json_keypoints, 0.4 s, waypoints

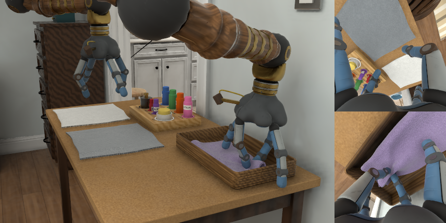R 720 -262 28, -11 5 -99, 99 1 -11, 4, tips 0 -11 180, 116 0 177, 0 12 179, -115 0 177. L 466 214 143, 0 0 -100, -98 -19 0, 95, tips 0 57 179, 146 0 157, 0 -57 179, -144 0 159. Base. Camera 162 -975 408, 40 88 -27, 91 -41 0
{"right": {"points": [733.0, -268.0, 147.1, 707.8, -262.1, 29.3, 731.5, -261.9, 26.7], "thumb": [0.0, -11.0, 180.5], "index": [116.0, 0.3, 177.3], "middle": [0.3, 12.4, 179.2], "ring": [-115.0, 0.1, 176.7]}, "left": {"points": [466.6, 213.9, 262.5, 410.1, 203.1, 142.6, 522.7, 224.5, 142.4], "thumb": [0.0, 57.0, 179.3], "index": [146.1, -0.2, 157.4], "middle": [0.3, -57.3, 178.8], "ring": [-144.1, -0.1, 159.4]}, "base": [0.0, 0.0, 0.000]}

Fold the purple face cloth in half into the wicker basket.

{"right": {"points": [737.4, -265.4, 144.7, 719.1, -258.9, 25.8, 739.0, -258.7, 24.5], "thumb": [0.0, 7.2, 169.7], "index": [116.3, 0.3, 176.8], "middle": [0.4, -10.6, 164.8], "ring": [-115.1, 0.1, 176.6]}, "left": {"points": [466.8, 213.7, 262.4, 410.2, 203.0, 142.5, 523.0, 224.4, 142.3], "thumb": [0.0, 56.3, 179.2], "middle": [0.3, -56.8, 178.7], "ring": [-146.6, 0.0, 156.9]}, "base": [0.0, -0.1, 0.000]}
